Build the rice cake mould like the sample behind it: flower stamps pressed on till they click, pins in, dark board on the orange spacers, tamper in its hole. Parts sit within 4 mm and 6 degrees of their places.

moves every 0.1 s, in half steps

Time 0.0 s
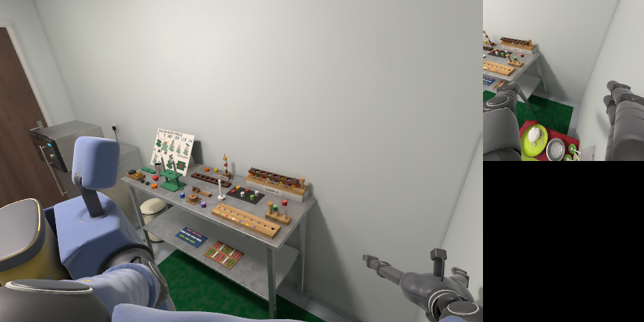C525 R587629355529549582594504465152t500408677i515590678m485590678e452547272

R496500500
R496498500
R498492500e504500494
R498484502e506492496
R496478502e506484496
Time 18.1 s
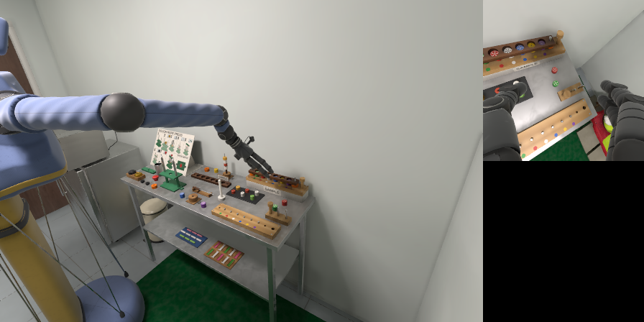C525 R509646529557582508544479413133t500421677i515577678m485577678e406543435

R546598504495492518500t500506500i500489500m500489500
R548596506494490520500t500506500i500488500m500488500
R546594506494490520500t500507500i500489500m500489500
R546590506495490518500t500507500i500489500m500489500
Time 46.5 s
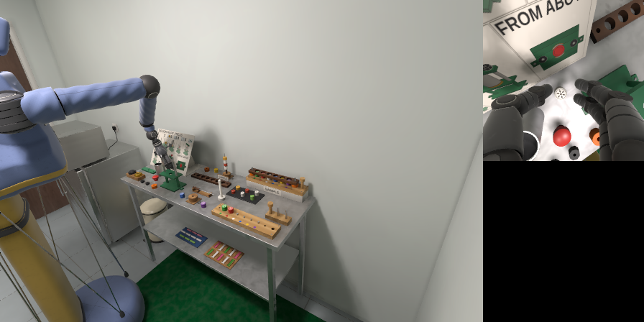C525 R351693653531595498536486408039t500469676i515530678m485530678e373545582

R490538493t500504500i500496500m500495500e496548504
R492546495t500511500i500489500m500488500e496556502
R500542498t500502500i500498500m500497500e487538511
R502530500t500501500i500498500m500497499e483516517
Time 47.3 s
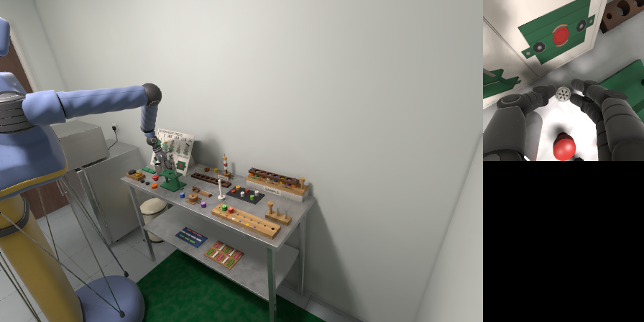C525 R349703652531595498536486408024t500476676i515522678m485522678e373556582

Rt500503499i500498500m500498499
R502500500t500507497i500496498m500495498
R502480500t500508497i500495498m500494498
R502452500t500508498i500496499m500493498
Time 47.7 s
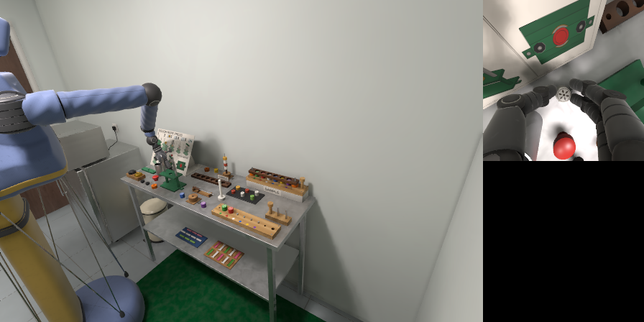C525 R349701652531595498536486408021t500477675i515518676m485523678e373555582

R504422500
R502404498t500506499m500492498
R502394500500502500500t500506498i500498499m500491497
R504394500
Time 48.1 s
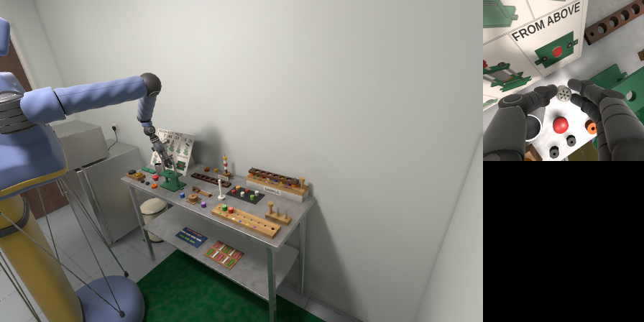C525 R349685652531595499536487408019t500478676i515516676m485523678e376541578

R504394502
R504394500
R504394500e490416495
R506394498e488416493
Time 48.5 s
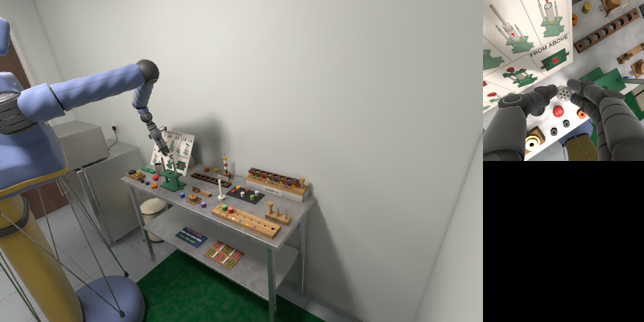C525 R349659652531595499536487407018t500478676i515515675m485523678e378525574

R515398487e495420482
R528408474e502424470
R550434454498502502500e499404462
R565466435498506502500e493396459
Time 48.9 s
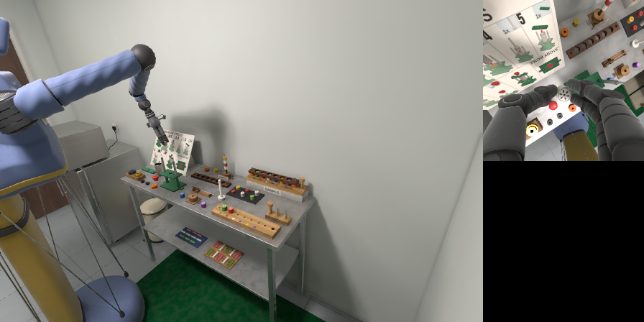C525 R354640647531595498535487407018t500478676i515515675m485523678e380507566

R576496424500508500500e508428450
R578516422500508500500e528474444
R578528420498506502500e543506439
R578530422498506502500e549522434
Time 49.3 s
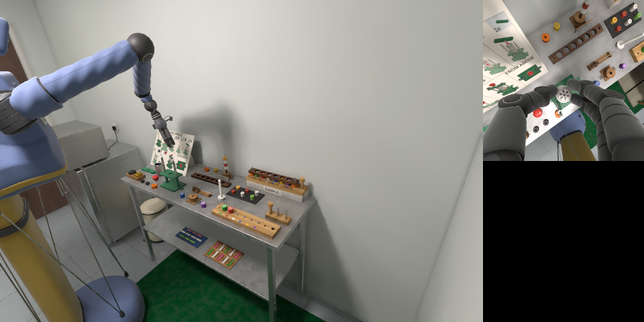C525 R370640630531595497531487406018t500478676i515515675m485523678e387500552

R578532422500506500500
R576530422500506500500
R572528421500506500500
R572528423500506500500
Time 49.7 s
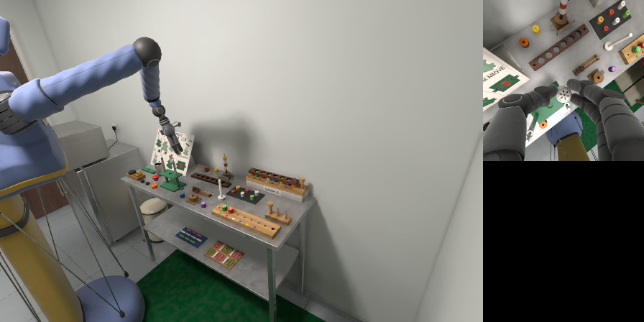C525 R386646614531595495526487404018t500478676i515515675m485523678e397505535

R574528423498506500500e527504436
R576530424498506500500e534526424
R576530424500506500500e539544411
R576532422500506500500e533534410
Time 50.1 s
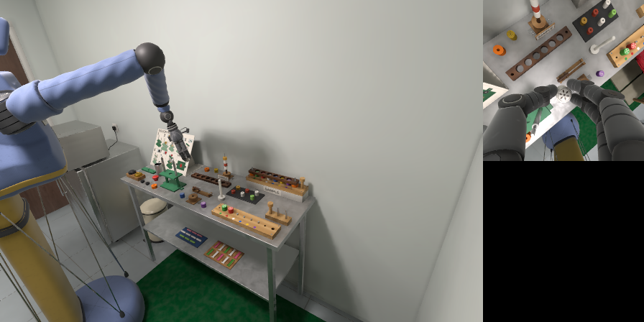C525 R399651600530595494523486404018t500478676i515515675m485523678e406512517

R576528420500506498500e520514425
R574528423500506498500e516510427
R574528425500506500500e516522421
R576530424500506500500e517530415
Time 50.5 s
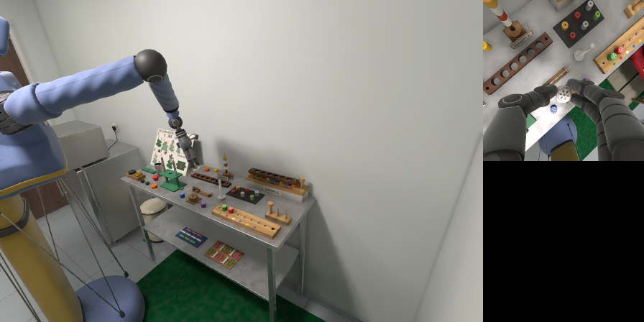C525 R416657581530595492518486403018t500478676i515515675m485523678e410517499

R576532422500506500500e517550405
R576530422500506500500e511542409
R578530420500508500500
R576528424500506498500
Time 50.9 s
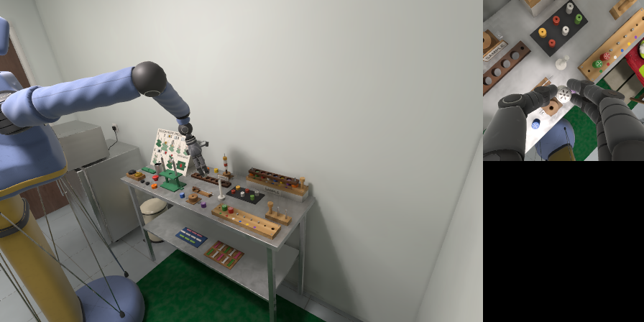C525 R432662565529595491513486402018t500478676i515515675m485523678e413526480

R574528423500506498500e500536418
R574530421500506498500e498542418
R576532420500506500500e494526423
R578530422500506500500m500490497e493518437
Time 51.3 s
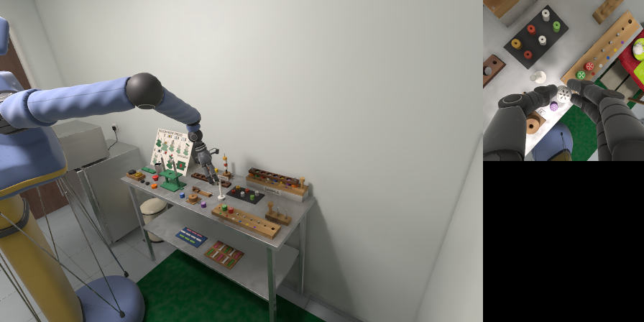C525 R448667549529595489509486401018t500478676i515515675m485523678e412534464

R576528424500506498500e491534431
R574530423500506498500e489536431
R574532421500506498500e489524441
R576532424500506500500e489510455
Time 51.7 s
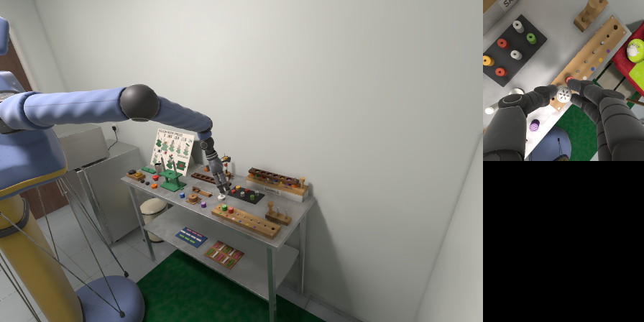C525 R463673532529595488504486401018t500478676i515515675m485523678e411541452

R572540427500506500500e491512463
R565550437500504498500e494518473
R541564459500502498500e499522490
R517570481
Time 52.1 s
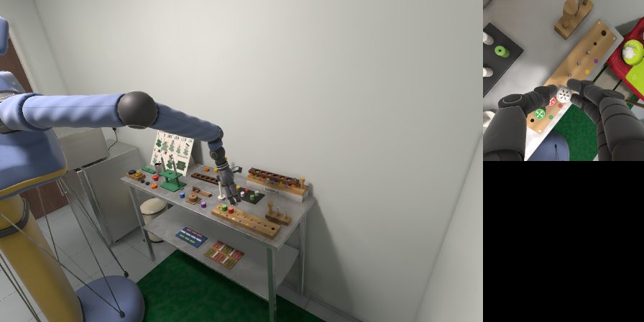C525 R475682520528595487501486401018t500478676i515515675m485523678e410546448

R504558496
R502540500
R502526502
R502518500
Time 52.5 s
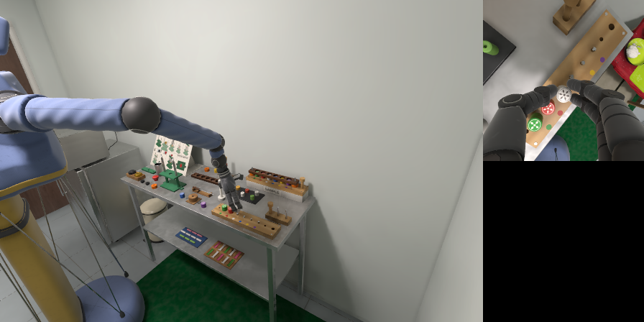C525 R476691519529595487501486401018t500478676i515515675m485523678e410550450

R502512500
R502510500
hold
hold
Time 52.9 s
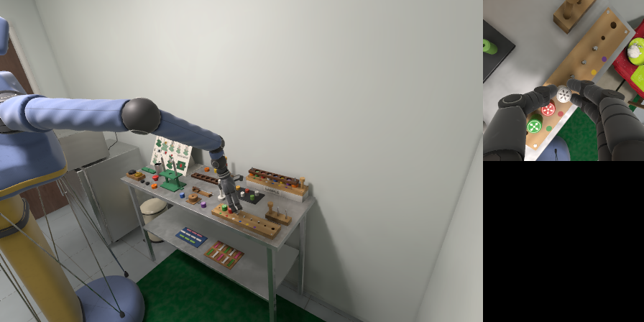C525 R476692519529595487501486401018t500478676i515515675m485523678e410551451

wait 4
R502506500
hold
hold
hold
R502508498500498500500
R504510498500496500500e495506482
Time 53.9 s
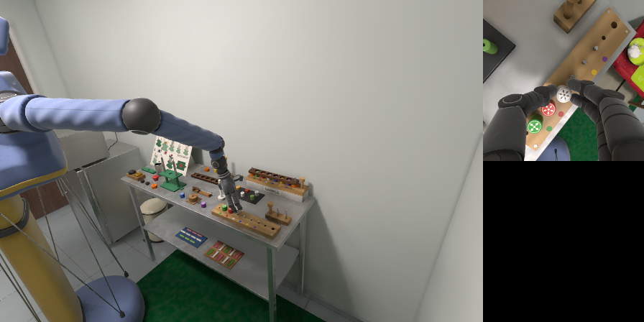C525 R476692519529595487502486401018t500478676i515515675m485523678e410551451

R504510500500494500500e495510482
R502510500500494500500e495512484
R504512500500496500500
R504514498500496500500
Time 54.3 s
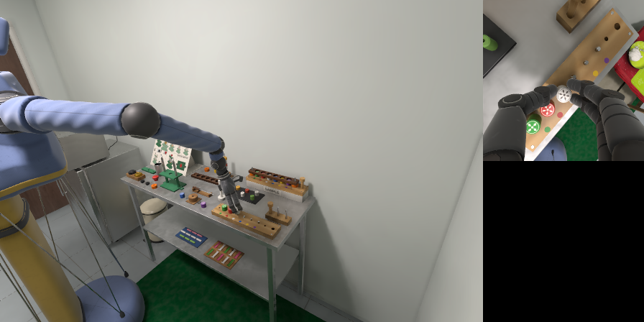C525 R476694519529595488505486401018t500478676i515515675m485523678e410554449

R502516500
R502514500
R504516500
R504518498
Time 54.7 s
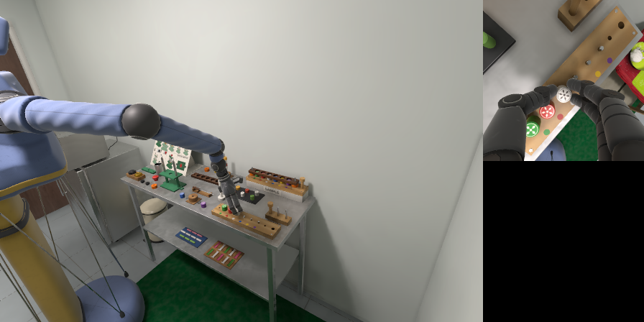C525 R476696519530595488507486401018t500478676i515515675m485523678e410555449

hold
hold
hold
R502516500t500509497i500497500m500488496
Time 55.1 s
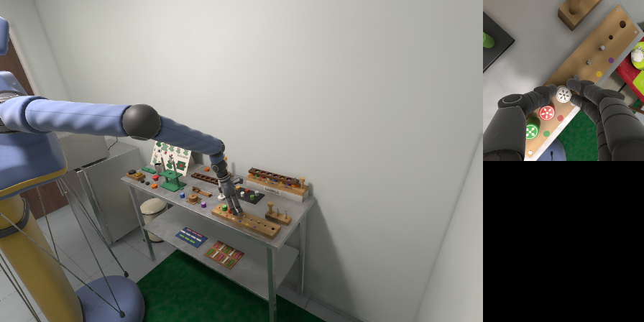C525 R476697519530595489507486401018t500478676i515515675m485522678e410556449

R502524502t500519493i500490497m500480493
R502530502t500529486i500482492m500472488
R502536500t500528487i500485493m500471488
R502542500t500527487i500489495m500473491
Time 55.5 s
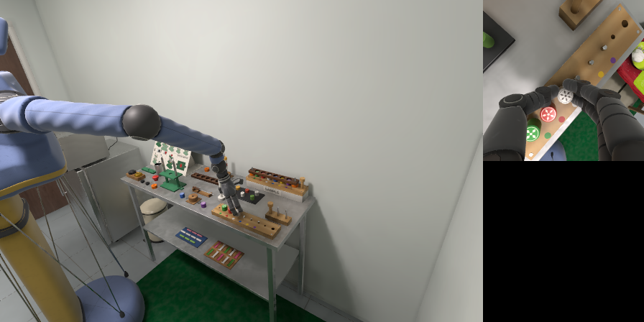C525 R476698520530595488506486401012t500482674i515508673m485524677e410557451

R502548498
Rt500527487m500472491
hold
R500544494
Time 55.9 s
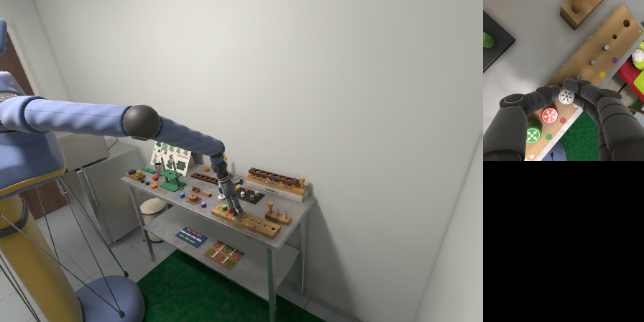C525 R476699521530595488506486401011t500484673i515509673m485526677e410558453

hold
R500542494t500523489m500471491
R501532492t500518493i500493498m500475494
R501522490t500512496i500498500m500479496
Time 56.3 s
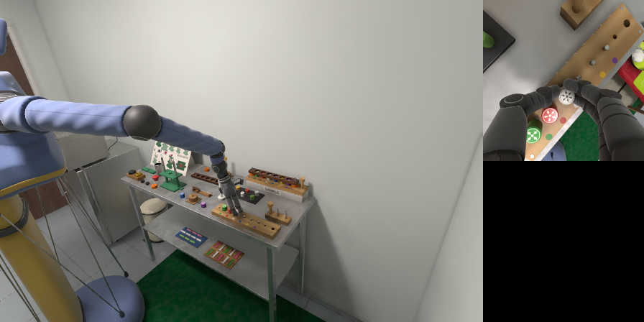C525 R476699521530595488506485401011t500484673i515509673m485526677e410558453

R501512490t500508498i500501501m500483497
R501502490t500506499i500503502m500485498
R501500490t500505499i500504503m500487498
R501500492t500505498i500505502m500489498
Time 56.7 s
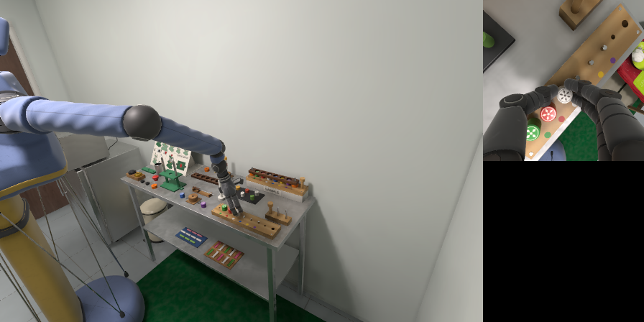C525 R476698520529595488507486401015t500479676i515511675m485524679e410557450

R502500496t500506498m500492498
R502500496t500506498m500494498
R502500498i500502501
Rt500506498i500502501m500495498
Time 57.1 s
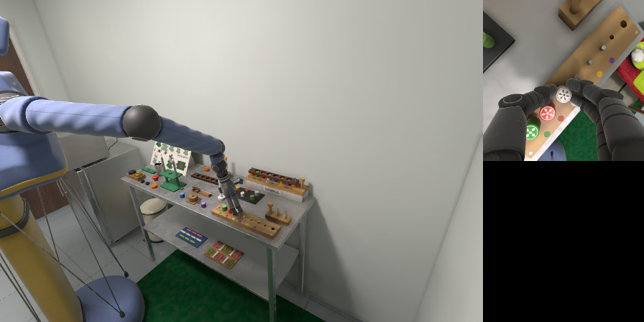C525 R476697520530595489507486401018t500478676i515514676m485523679e410556449

hold
hold
R502500496t500503499m500498499
R502494498t500501500i500499500m500500501
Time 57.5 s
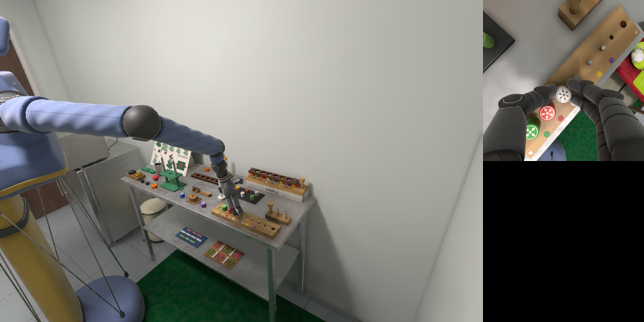C525 R476697519530595489507486401020t500477677i515515677m485523679e410556449

R502474498t500499500i500501500m500502500
R498456502m500501500
R477454516500496500500t500498499i500505500m500502499
R451468536500490496500t500492500i500513501m500507500e497472486
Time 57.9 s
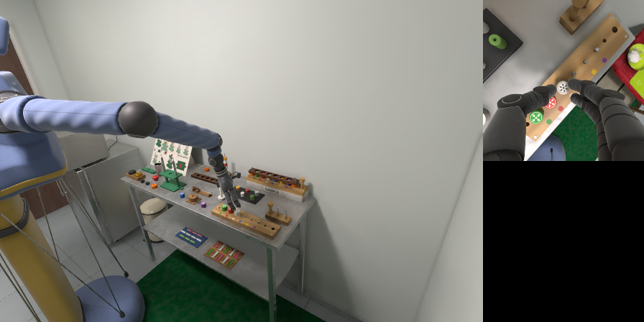C525 R472688521531595489509486401023t500475676i515518677m485525679e409552446

R430484553500486494500m500506499e498480494
R417500560500484494500i500509501e502486504
R413508561500484494500i500504501
R413508561501482492500
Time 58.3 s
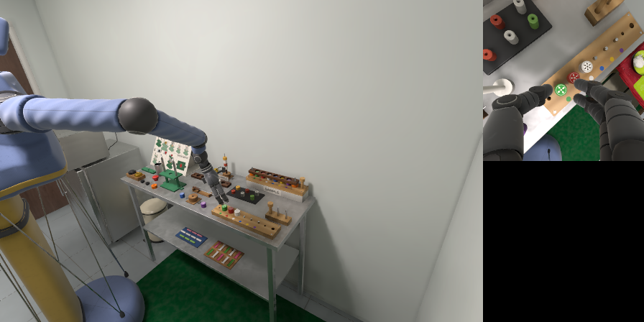C525 R454686534537593494519486403038t500469677i515529678m485530678e410550447

R413506561501482492500i500502500
R411506559501482492500i500501500
R411506559501484492500e509498543
R413506561501484492500
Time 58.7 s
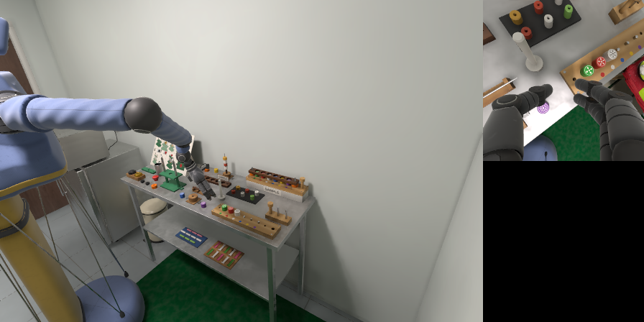C525 R435686547544590499530484406039t500469677i515530678m485530678e411551454

R413506561500482494500
R413508559500482494500
R413508559501482492500e510502577
R413506559501484492500e507506589
